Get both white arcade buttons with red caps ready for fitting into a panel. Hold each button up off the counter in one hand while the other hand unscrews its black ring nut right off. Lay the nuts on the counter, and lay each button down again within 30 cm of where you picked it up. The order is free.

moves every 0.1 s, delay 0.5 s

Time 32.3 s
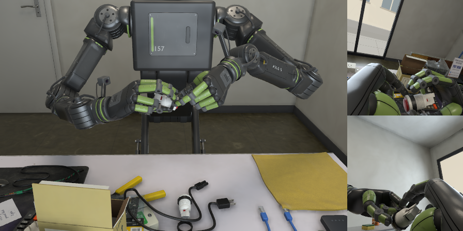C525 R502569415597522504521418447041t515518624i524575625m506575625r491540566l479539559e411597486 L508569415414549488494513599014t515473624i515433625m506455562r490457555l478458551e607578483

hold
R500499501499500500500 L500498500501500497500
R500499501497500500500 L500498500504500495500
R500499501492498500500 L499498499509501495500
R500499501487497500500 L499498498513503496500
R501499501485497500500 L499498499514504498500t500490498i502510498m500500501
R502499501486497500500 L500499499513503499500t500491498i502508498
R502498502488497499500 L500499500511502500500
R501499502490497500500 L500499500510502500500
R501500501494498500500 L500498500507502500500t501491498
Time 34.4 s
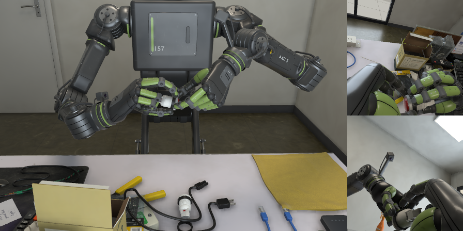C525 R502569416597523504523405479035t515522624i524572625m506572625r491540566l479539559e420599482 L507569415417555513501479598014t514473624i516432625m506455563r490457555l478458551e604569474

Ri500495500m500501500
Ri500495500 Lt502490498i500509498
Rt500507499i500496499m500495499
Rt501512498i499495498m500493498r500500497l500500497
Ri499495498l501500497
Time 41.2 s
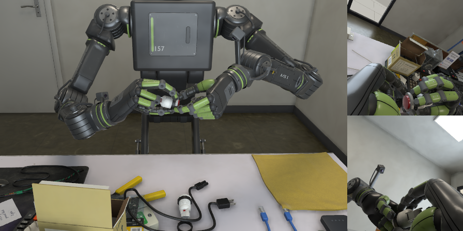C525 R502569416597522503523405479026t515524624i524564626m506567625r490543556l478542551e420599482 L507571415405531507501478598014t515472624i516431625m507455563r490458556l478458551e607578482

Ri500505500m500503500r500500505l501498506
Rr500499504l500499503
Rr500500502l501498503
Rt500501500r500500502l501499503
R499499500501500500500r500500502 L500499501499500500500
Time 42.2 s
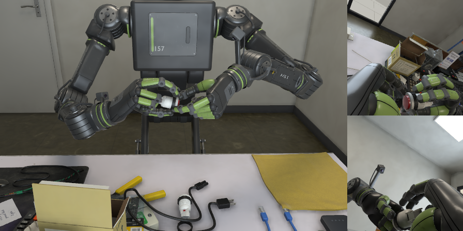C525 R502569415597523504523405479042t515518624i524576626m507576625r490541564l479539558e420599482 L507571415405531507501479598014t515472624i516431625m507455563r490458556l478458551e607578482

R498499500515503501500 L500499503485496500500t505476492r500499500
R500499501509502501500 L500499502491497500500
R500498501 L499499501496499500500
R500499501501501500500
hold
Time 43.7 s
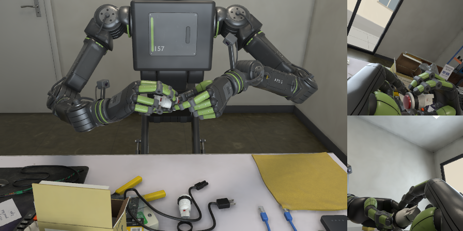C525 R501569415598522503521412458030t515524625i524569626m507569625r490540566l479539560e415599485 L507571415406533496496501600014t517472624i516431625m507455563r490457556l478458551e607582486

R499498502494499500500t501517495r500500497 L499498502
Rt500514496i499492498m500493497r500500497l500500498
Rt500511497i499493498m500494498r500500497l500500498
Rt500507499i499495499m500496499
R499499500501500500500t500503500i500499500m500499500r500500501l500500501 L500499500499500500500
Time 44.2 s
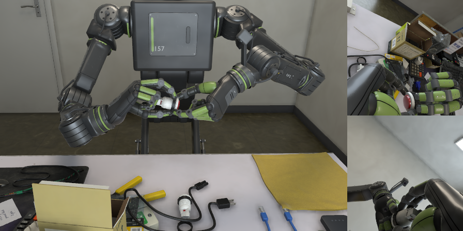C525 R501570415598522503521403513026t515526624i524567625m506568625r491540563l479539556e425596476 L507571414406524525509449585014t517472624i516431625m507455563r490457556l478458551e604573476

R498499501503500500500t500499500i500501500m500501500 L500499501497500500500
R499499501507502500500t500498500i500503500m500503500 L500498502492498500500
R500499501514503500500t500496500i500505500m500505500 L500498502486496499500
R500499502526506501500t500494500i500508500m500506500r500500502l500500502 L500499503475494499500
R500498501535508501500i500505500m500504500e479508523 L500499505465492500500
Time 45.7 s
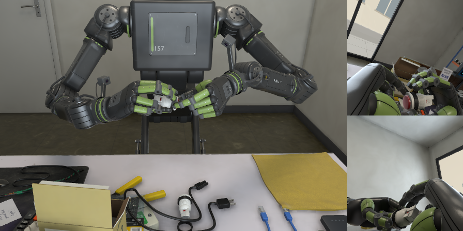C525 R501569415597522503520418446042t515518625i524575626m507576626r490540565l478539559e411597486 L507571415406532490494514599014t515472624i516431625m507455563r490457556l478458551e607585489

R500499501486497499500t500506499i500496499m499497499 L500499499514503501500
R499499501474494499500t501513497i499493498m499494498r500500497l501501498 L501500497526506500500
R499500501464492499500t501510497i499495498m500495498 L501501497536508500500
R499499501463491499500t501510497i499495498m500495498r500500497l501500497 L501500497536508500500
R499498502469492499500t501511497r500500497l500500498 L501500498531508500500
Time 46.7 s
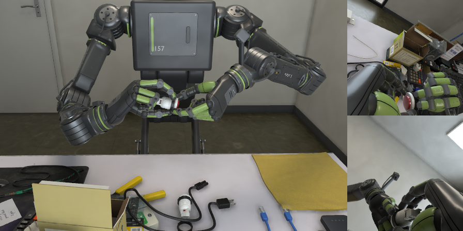C525 R501570415597522504522403508027t515525624i523567625m506568625r490540562l479540556e425596477 L507571414406525522508453588014t515472624i516431625m507455563r490457556l478458551e606572477

R499499500502500500500t500504499i500498499m500498499r500499500l500499500 L501500500499500500500
R499499501503500500500t500499500i500502500m500502500r500499501l500499501 L501499501497499500500
R499499502507502500500t500497500i500504500m500504500e499505506 L500499502492498500500
R500498502514503501500t500495500i500505500m500505500r500500501 L500499502486497500500
R501499501526506501500t500493500i500506500m500506500r500500503l500500502 L500498503474494499500
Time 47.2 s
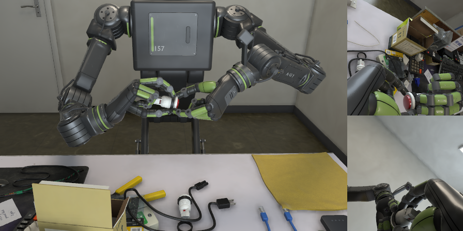C525 R501569415597522503522403514026t515526624i523567625m506567625r490540558l478541553e425596476 L507571415406524525509448585014t516472624i516431625m507455563r490457556l478458551e605571476

R501499500536509501500t500496500m500504500r500501503l500500503 L500498505464491499500
R500499501537509501500r500500503l500500503 L499498506463492500500
R500498501532507500500r500500502 L498497505468493500500
R500499501519505500500r500500502l500500502 L499498503481496500500
R500499501506502500500r500500502
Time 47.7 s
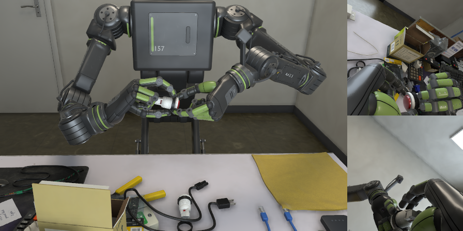C525 R501569415597523503523403490038t515520624i524573625m506574625r490539560l478540554e422598480 L508571414405530513503469595014t517472624i516431625m507455563r490457556l478458551e608574480

Rl501500501
Rr500501502l501499501
R500499501t500504500i500496500m500496500
R500499501499500500500
R500499501497499500500t500504500i500496500m500496500 L500499501502501500500
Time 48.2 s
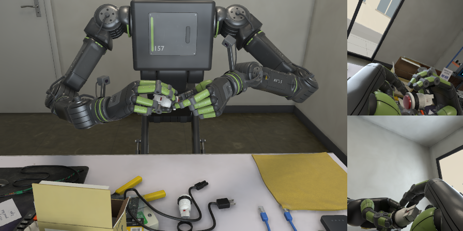C525 R501569415597523503521419445041t515519624i524575625m506576625r490540564l478540558e411597486 L507571415406531489494514599014t517472624i516431625m507455563r490457556l478458551e608584489

R500499501492498500500t500503500i500496500m500496500 L500500500508503501500t501476492
R499499501485497499500t500503500i500496500m500496500 L501500499515504501500
R499499501474494499500t500503500m500497500e525507490 L501500497526506500500
R499499502465492499500i500499500m500499500 L500500497535508500500
R499499501463491499500t501511497i499497499m500496498r500500497l500501498 L500499497537508500500
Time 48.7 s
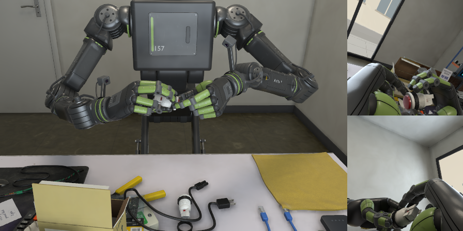C525 R501569415597523503521418447034t515522624i524571625m506572625r490541566l479539559e412597486 L507571415406531490494513599014t517472624i516431625m507455563r490457556l478458551e608584489

R499499501467492499500t502519495i499493498m500492497l501500497 L500499499533508500500
R499499502480495500500t501518495i499493498r500500497l501500497 L499498501520506500500
R499498502493498500500t500517495i499492498m500490497r499500497l501500498
Rt499512497i500494499l500500498
Rt498508498i500496499m500491497r500500497l500500498 L499499502500500500500
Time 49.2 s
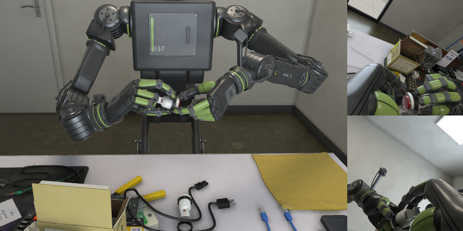C525 R501569415597522503522403497026t516526624i523567625m506568625r490541565l479539559e423598479 L508571414405527517506463593014t515472624i516431625m507455563r490457556l478458551e608571479

R501499501t498507498m500494498l500500498
Rt498505499i500499500m500496499
Rt499502499m500498499r499500500l501500500 L499499501499500500500
R501499500502501500500t500499500i500501500m500501500r499500501l500500501 L499499502497499500500
R501499500507502500500t500498500i500503500m500503500 L499499503492498500500t505476492
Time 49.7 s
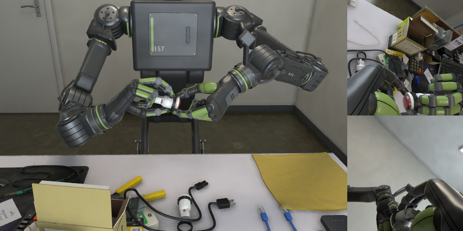C525 R500569415597522504521403515019t517530623i523564624m506567625r490540561l479539555e426596476 L508571415406523526510447584014t515472624i516431625m507455563r490457556l478458551e606569476

R501499501514503501500t500496500i500505500m500506500r500500501l500500501 L499499503486497500500
R501499501524505501500t499491500i500509500m500507500r500500502l500500502 L499499503476495500500e510505513
R501498501534508501500t499489501i500510501r500501503 L499499504466492499500
R501498502537509501500t499490501i500506501r500501503 L499498506463491500500
R500499502535509500500t499497501r500500502l501500502 L499497506465492500500
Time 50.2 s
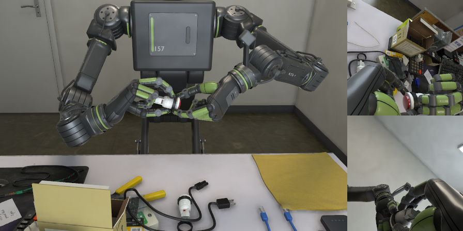C525 R501569415597522503522403510023t517528623i524565624m506568625r490540560l478539554e425597476 L508571415406524523509451587014t515472624i516431625m507455563r490457556l478458551e607570477

R500499501523506500500t499501500i500499500r500500502e482497510 L500498504476495500500
R500499500509502500500 L499499502490498500500
Rr500500501l500500502 L500499500
Rt500501500
Rt500502500i500498500m500498500 Lt502476492
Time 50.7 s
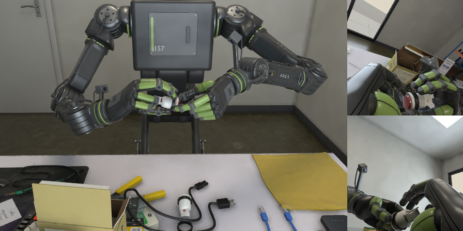C525 R501569415597523504521415452044t515516624i524576625m506575625r490541564l478539557e413598486 L508571415405532494496507600014t517472624i516431625m507455563r490457556l478458551e610579487

Rt500505500i500495500m500496500 L500499501
R500499502498500500500m500496500 L500499500501501500500
R499499501493499500500t500504500i500495500m500496500 L500499500506502500500
R499499500488497500500t500504500i500496500m500496500 L500499500512503500500
R500499501478495499500t500504500 L500499498522505500500
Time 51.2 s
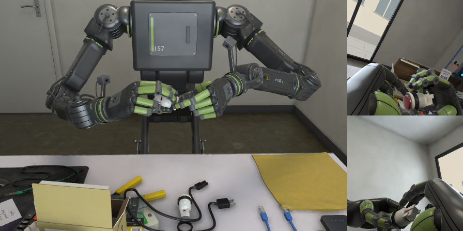C525 R501569415597522504521419444041t515519624i524575625m506575625r490541566l478539560e411598487 L508571415406531489494516599014t517472624i516431625m507455563r490457556l478458551e609582489

R499499501468493499500t500505499 L501500496533507500500e498476480
R499500501464491499500t501511498i499496499m500497499r500500497l501500497 L501500497537508500500e490486480
R499499501464491499500t502515496i499493498m500494497 L499499499535509501500
R499499502472493499500t501514496r500500497 L499499500527507501500
R500498502486497500500t501515496i499492498m500492498r500500497l501500498 L499498501514504500500
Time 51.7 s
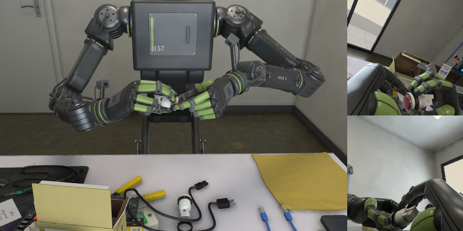C525 R501569415597522503522410463029t515524624i524568625m506568625r490541566l478539560e417599485 L507571415405531500499496600014t516472624i516431625m507455563r490457556l478458551e611575484

Rt500509498i500495499m500493499l501501498
Rt499508498r500500497l500500498
Rt499507498i500496499m500495498l500500498
Rt499504499i499498500m500497499r500500499l500500499 L498499501499500500500
R501500500502500500500t500501500i499500500m500500499r500500501l500500501 L498499501498499500500
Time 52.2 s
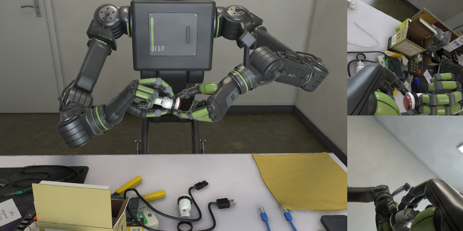C525 R500569415598522503521404516020t516530623i523564624m506567624r490540562l479539556e426596475 L508571414406522527512446583014t516472624i516431625m507455563r490457556l478458551e606569476

R501499500505501500500t500498500i500502500m500502500 L499499502495499500500
R502499501510502501500t500496500i500504500m500504500l501500501 L499499503490498500500
R502499501520504501500t500492500i500509500m500508500r500500502l501500501 L498499504480495500500
R501499501531507501500t499491500i500511500m500506500l500500502 L499499504468492499500
R501499502538509501500t499491501i500507501r500500502 L499498505462491499500
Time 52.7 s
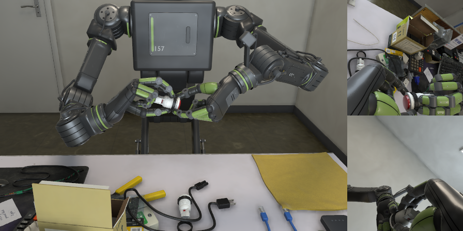C525 R500569415597522503521404516021t516529623i523564625m506567625r490540560l479540554e426596475 L508571414406523527511447584014t515472624i516431625m507455563r490457556l478458551e606569476

R500498501538510501500t499495501m500501501r500500502l500500502e473502521 L499497506462492500500
R500498501531508500500t500499500r500500502 L499498505469494500500
R500499501516504499500t500502500i500499500r500500502l500500502 L499499503483496500500
R500500500505502500500r500500502
hold
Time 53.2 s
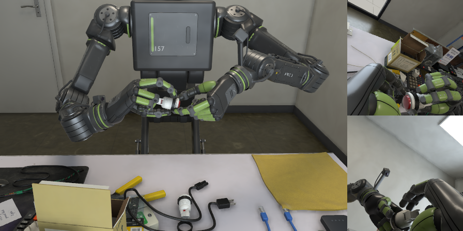C525 R501569415597523504523407470041t515519624i523576625m506575625r490540562l478539557e418599483 L508571415405532504500488599014t516472624i516431625m507455563r490457556l478458551e610574483

hold
R499498502498499500500t500505500i500494500m500494500l501500501 L500499501501500501500
R499498502496499500500 L500499501503501501500
R500499501492498500500t500504500i500494500m500494500 L500499500508502500500
R500500501485497500500t500504500i500496500 L501499499514503500500
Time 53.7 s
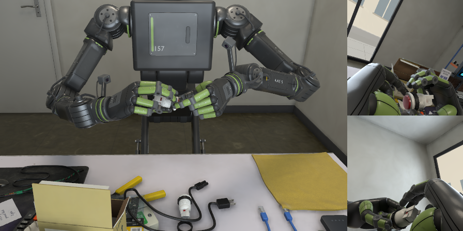C525 R501569415597522503520420443041t515518624i523575626m506575626r490540565l478539559e411598487 L507571415406532489494517598014t516472624i516431625m507455563r490457556l478458551e609583489

R500500500474494499500t500504500 L501500497526505500500
R499500500465492499500t500507499i500496499m500496499r500500499l500500499 L501500496535508500500e497477479
R499499501463491499500t501514497i499493498m500492497r500500497l500500497 L501499497537509500500e489486479
R499499502465491499500t502515496i499492498m500491497 L499499499535509501500
R499498502476494499500m500491497r500500497l501500497 L499499500524506500500
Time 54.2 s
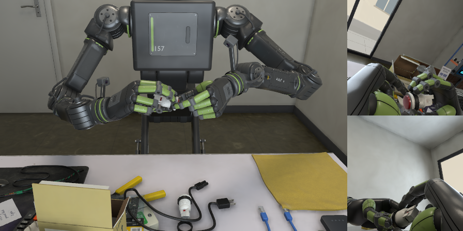C525 R501569415597523503522413455030t515523624i523568626m506568626r490540566l479539560e415599486 L507571415405531496497505600014t516472624i516431625m507455563r490457556l478458551e610579486

R499498502490497500500t501511498i499494499m500493498r500500497 L500498501510503500500
Rt500509498m500494498r500500497l500500498
Rt500508499i500495499m500495499r500500497l500500498
Rt500506499i500497499m500496499
Rt500503499i500499499m500498499r500501500
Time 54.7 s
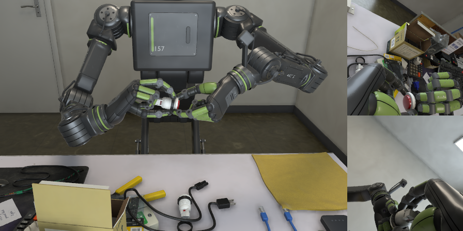C525 R501569415598522503521403515026t516525624i524566625m506567625r490540563l479540557e427596476 L508571414406522526511447584014t516472624i516431625m507455563r490457556l478458551e606570476

R500500500502501500500t500500499i499501500m500500499r500500502l500500501 L500499501498499500500
R500499501507502500500t500498500i499502500m500502500 L500499502493498500500
R499499501512503500500t500496500i500504500m500504500 L500498502487497499500
R500499501523506501500t500493500i500509500m500508500r500500502l500500502 L500498503476495499500
R500499501536508501500t500496500i500507500l501499502 L499499504465492500500
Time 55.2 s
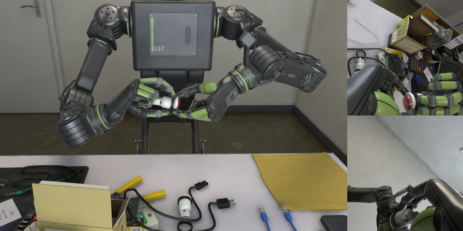C525 R501569415597522504521404517027t516524625i524567625m506567626r491540559l479540554e427596475 L508571415406522527512446583014t516472624i516431625m507455563r490457556l478458551e605570476

R500498502540509501500m500503500r500500502l500500503 L499498506460491500500
R500498502537509501500r499500502l500500502e472498518 L499497506462492500500
R500499501525507500500i500499500l500500502 L499498504474494500500
R500499501511503499500r500500502 L499499502489497500500
L500500500
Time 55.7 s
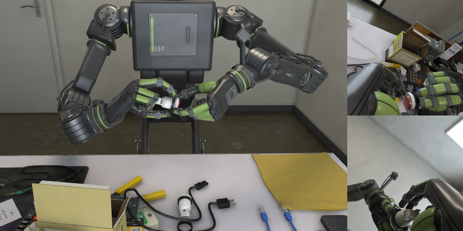C525 R501569415597523504523405479042t515518624i524575626m506575625r491540562l479539556e420599482 L508571414405530509503479598014t516472624i516431625m507455563r490457556l478458551e609574482

hold
Rt500501500i500499500m500498500
R500498502499500500500t500505500i500495500m500495500 L500499501501500501500
R501498501498500501500m500495500 L500499501502500501500
R500499501494499500500t500504500i500495500m500495500 L500499501506501501500
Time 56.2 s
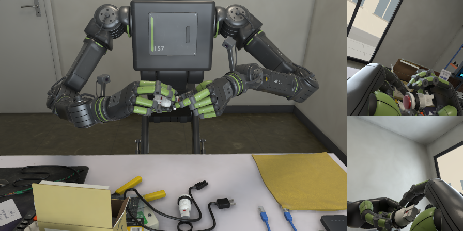C525 R501569415598522504520420443042t515518624i523575625m506575625r490540565l479539559e412598487 L508571415406531489494518598014t516472624i516431625m507455563r490457556l478458551e608584489

R500499501488497500500t500504500i500496500m500496500 L500499500511503500500
R499500500478495500500t499504500 L500500498521505500500
R499499500467492499500t500506499i500497499m500497499 L501500496533507500500e501473479
R499500501463491499500t501514496i499494498m500494497r500501498l500501498 L501500496538508500500e493481478
R498499502463491499500t502518495i499492497m499492496r500500497l501500497 L501499498537509501500
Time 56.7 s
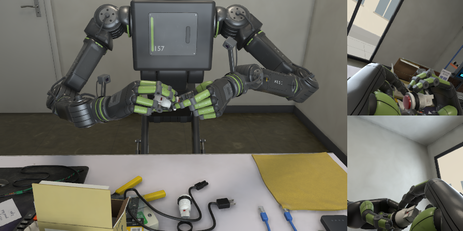C525 R501569415597522503520418447032t516522624i523570625m506570625r490540565l479539559e413599487 L507571415405530491495513599014t516472624i516431625m507455563r490457556l478458551e608583489

R498499502470493499500t502516496i499493498m500493497l501500497 L500499499530508501500
R498498502484496499500t502517495i499490498m500491497r500500497l501501498 L500498500516504500500
Rt502519495m500490497r500500497l500500498
Rt501518495l500500498
Rt501517496m500491497r500500497l500500498
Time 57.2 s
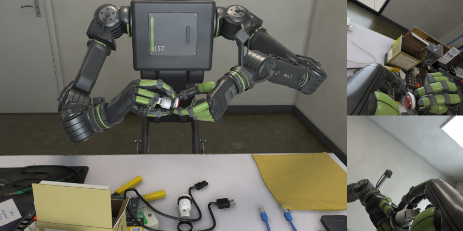C525 R501569415597523503522403503027t515525624i523568625m506567625r490540564l479539557e425598478 L507571415405525520508457590014t516472624i516431625m507455563r490457556l478458551e607572478

Rt501510498i499494499m500495499r500500499
R499499501501500501500t500502500i500499500m500499500r500500501l500500501 L501499500498500500500t501476492i503524492
R499499501504501501500t500499500i500502500m500502500 L501499500495499500500
R499499501510503500500t500497500i500504500m500504500 L501499501490497499500
R500499502520505500500t500494499i500507499m500507499r500500501l500500501 L501499503481495499500
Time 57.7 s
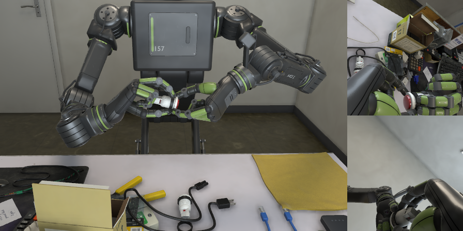C525 R501569415598522503521404518026t516526624i524567625m506567625r491540560l479540554e427596475 L507571415406521527512445582014t516472624i516431625m507455563r490457556l478458551e605571476

R501499502532507501500t500494500i500506500r500500503l500500502 L500499504468493499500
R501498501540509501500t500497500i500503500r499501504l500500503 L499498505460491500500
R501498500540509501500m500501500l500500502e472501520 L499497506460491500500
R501499500532508501500r500500502l500500502 L499498506467493500500
R500499501517505500500r500500502 L499499503482496500500
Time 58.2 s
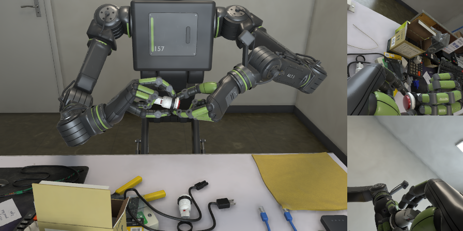C525 R501569415597522503522403501035t515522624i524572625m506572625r491540561l479540555e424598479 L508571414405526519507459591014t515472624i516431625m507455563r490457556l478458551e607572479

hold
Rl501500501 Lt504477492
R500499500500500500500
hold
R500498501
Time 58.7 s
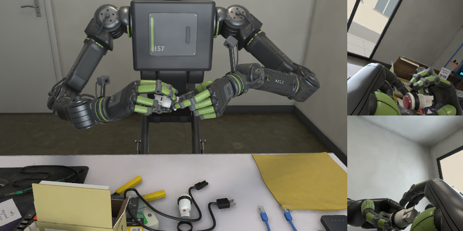C525 R501569415597522503520420443041t515519624i524575625m506575625r490540565l478540559e411598487 L508571415405531489494518598014t515472624i516431625m507455563r490457556l478458551e608585490

Rt500505500i500495500m500496500
R500499501499500500500 L500499501501500501500
R500499501496499500500t500504500i500495500m500496500 L500499501504501501500
R499499501490498500500t500504500i500496500m500496500 L500499500509502500500
R499499501482496499500t500499500i500497500m500496500 L500499499517504500500
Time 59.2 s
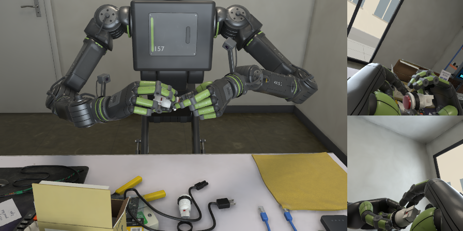C525 R501569415597522503520421442041t515519624i524575625m506575625r490540566l479540559e411598487 L508571415405530489494518598014t516472624i516432625m507455563r490457556l478458551e608585490

R499500501471493499500t500503500m500499500 L500500497530506500500e503473480
R499500501462491499500t500511498i499496499m500498499r500500497l500500498 L501500496539508500500e494479477
R499499502460491499500t501518496i499493498m500494498 L500499497539509501500e487485477
R498499502465492499500t501518495i499491498m500492497r500500497l500500497 L499499499534509501500
R499498502479494500500t501513496i499493498r500500497 L499498501520506500500
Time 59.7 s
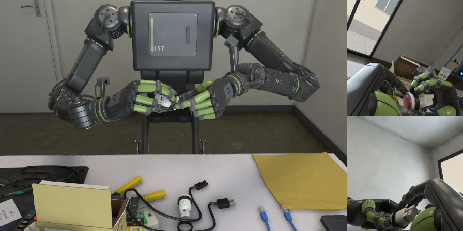C525 R501569415597522503521413456030t515523624i524568625m506569625r490540566l479540559e415600486 L507571415405530496497503600014t516472624i516432625m507455563r490457556l478458551e609580487

Rt500514496i499492498m500490497r500500497l501501498 L500498502507502500500
Rt500512497i499493499r500500497l501501498
R500499502t499510498i499494499m500492498r500500497l500501498
Rt499507498i499496499m500496499 L499499501
R500500500501501500500t500503499i500499499m500499499r500500501l500500501 L499499501499500499500
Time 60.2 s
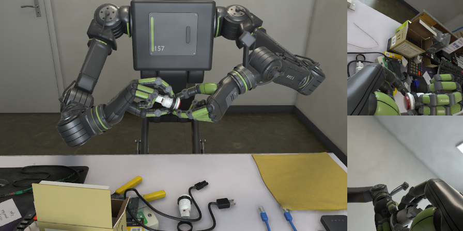C525 R500569415598522503521404517023t516529624i524565625m506568625r490540562l479540556e427596475 L508571414406521526511445583014t515473624i516432625m507455563r490457556l478458551e605572476

R500500500503501500500t500500499i500501500m500502500 L499499501497499499500
R500499501508502500500t500498500i500503500m500504500 L499498502492498500500
R501499501515504501500t500496500i500505500m500505500 L500499503484497500500
R501499501528507501500t500492500i500509500m500506500r500500502l500500502 L500499504471493499500
R502498501539509501500t499493500i500510500m500504500r500500503 L500498504461491499500
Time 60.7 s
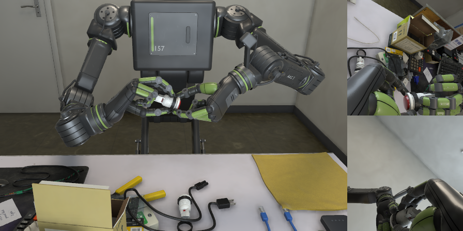C525 R500569415597522503521404517024t516527624i524565625m506568625r490540559l479541554e427596475 L508571415406521527511445583014t515473624i516432625m507455563r490457556l478458551e605572476

R501498502541509501500i500505500r500501503e473505522 L499497506460491500500
R500498501536509500500i500501500r500500502l500500501 L499498506464492500500
R500499500522506500500r500500502l500500501 L499499504477495500500
hold
Rl500499501
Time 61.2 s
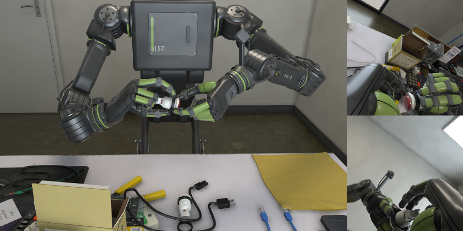C525 R501569415597523504523406475040t516520624i524575625m506575625r490540563l478541557e420599483 L508571415405530506501484599014t516473624i516432625m507455563r490457556l478458551e609577483

Rr500500501
Rt500504500i500496500m500496500l501499502
R500498502
R500498502498499500500i500496500m500496500 L500498501502500500500
R500499501492498500500t500503500i500496500m500496500 L500499500508501500500
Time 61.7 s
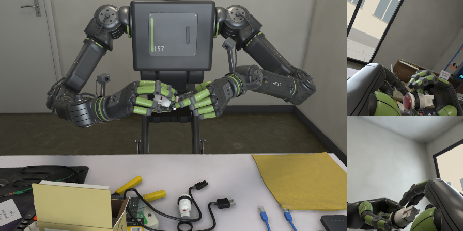C525 R501569415597522503520421442042t515518624i524576625m506575625r490540565l478540558e412598487 L507571415405530488494519598014t516473624i516432625m507455563r490457556l478458551e607586490

R499499501485497499500m500496500 L500499499515503500500
R499500501474494499500t500503500i500496500 L500500497527506500500
R499500501463491499500t500501500i500500501m500499500 L501500496537508501500
R499499501460491499500t500508499i499497500m500497499r500500498l500500498 L501499496540509501500
R498499502462491499500t501516496i499494498m500493497r500500497 L500499498538509500500
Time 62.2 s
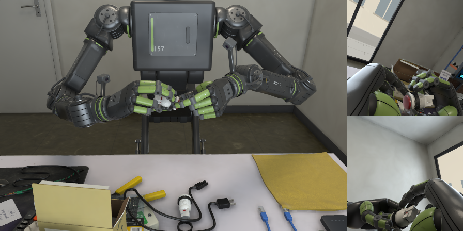C525 R501569415597523504521418447033t515522624i524571625m506570625r490540566l479539560e413599487 L507571415405530491494513599014t516473624i516432625m507455563r490457556l478458551e607585489

R498499502474494499500t502520494i499492497m499490496l500500497 L499499500525507500500
R499498502489497500500t502518495r500500497 L500499501510503500500
Rt501516496i499491498m500490497r500500497l501501498
Rt499510498i499494499m500493498r500500497l501501498
Rt499509498i500495499l500500498
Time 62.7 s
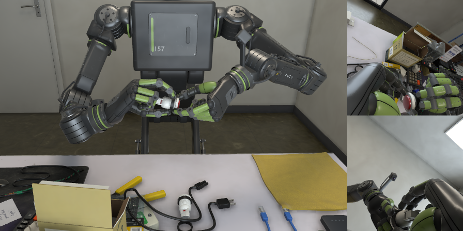C525 R500569415597522503522403509027t515525624i523567625m506568625r490540564l479539558e426598477 L508571414405523522508451587014t516473624i516432625m507455563r490457556l478458551e606572477

R500499500501500500500t500505499i500498499m500497499r500500499l500499500 L499499501499500500500
R500499500502501500500t500501500i500501500m500501500r500500502l500499501 L499499501498500500500
R500499501507502500500t500498500i500503500m500503500r500500502 L499499502493498500500
R501499501513503500500t500496500i500505500m500505500l500500501 L499499502487497500500
R501499501524505501500t500494500i500507500m500506500r500500502l500500502e491510517 L500499503476494499500
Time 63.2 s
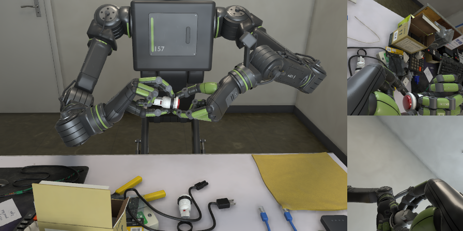C525 R500569415597522503521404519023t516527624i523566625m506566624r491540560l479540555e427596475 L508571415406521527511444582014t516473624i516432625m507455563r490457556l478458551e605571476

R501499501536508501500t499493500m500505500 L500498504464491499500
R501498502541510501500r500500502l500500502 L499497506459491500500
R501498502539510501500i500501501r499500502l500500502 L498497507460492500500
R500499501529507500500t500500501i500501501m501501501 L499499505471493500500
R500500500513504499500r500500502 L500499502486496500500
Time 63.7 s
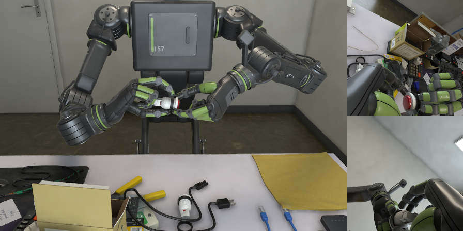C525 R501569415597523504523403496034t516523624i524571625m506572625r491540562l479539556e424599479 L508571414405527516505463593014t516473624i516432625m507455563r490457556l478458551e608573479

R500499500503501500500t500501500r500500501
hold
hold
R500499501498500500500t500505500i500494500m500494500 L500499501501501501500
R500499501497500500500 L500499500503502501500
